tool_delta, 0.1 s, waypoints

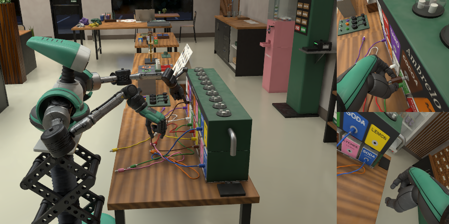R -57 611 1324, 1 100 0, 99 -1 -12, 13, tips 15 27 125, 15 67 125, 6 43 74, -10 40 66, -21 39 59. L 92 671 1919, 49 85 -16, 5 -21 -98, 2, tips 13 -35 123, 16 -60 125, 7 -45 63, -10 -43 56, -22 -42 51. Base. Camera 875, -1 36 93, 100 2 0

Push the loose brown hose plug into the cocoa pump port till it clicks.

R500501500500500502501t500500500i500500500m500500500r500500500l500500500 L502501501500500502498t504471487i506528487m500500500r500501500l500500500 B500500500
